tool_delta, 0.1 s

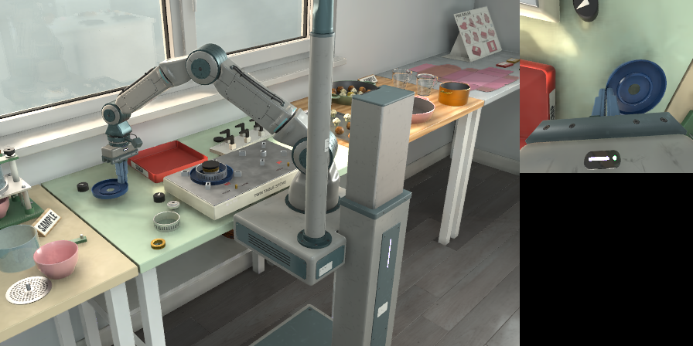R -453 748 1485, -3 100 -6, -53 -7 -85, 2. Base. Camera 795, -1 44 90, 100 1 0

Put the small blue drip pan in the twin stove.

R529459469500502483498 B500500500
